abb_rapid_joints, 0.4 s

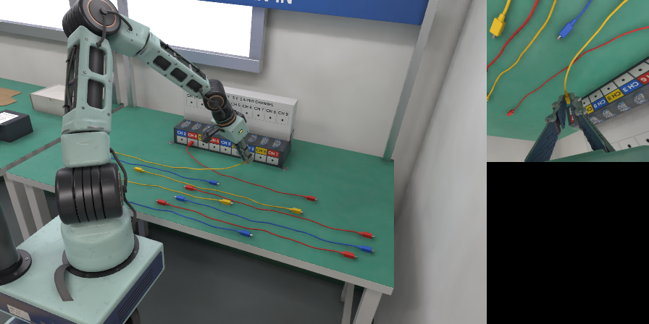R joints -37 41 -57 113 64 23 -31, 595 -123 84, 44 -24 -86, 49 87 0, 11. Torso joints 290. Base. Camera -407 -434 674, 82 26 -50, 34 -94 6
MoveAbsJ [-37.3,40.9,-57.2,113.0,64.0,23.3,-30.7], vmax, fine, tool0;
g_MoveTo 10.8;
Set_torso [290.3];
Set_base [0.0,0.0,0.0];

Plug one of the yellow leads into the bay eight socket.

MoveAbsJ [-18.8,37.7,-41.1,109.0,71.9,24.0,-62.1], vmax, fine, tool0;
g_MoveTo 0.0;
Set_base [0.2,0.0,0.0];
